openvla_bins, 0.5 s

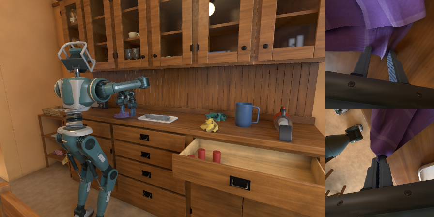R -361 31 1603, 3 98 19, 64 -17 75, 2. L -295 62 1773, 3 98 19, 36 -19 91, 31. Base. Camera 599, -3 -98 -20

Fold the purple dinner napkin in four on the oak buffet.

128 128 128 128 128 128 7 128 128 128 128 127 128 41 128 128 128
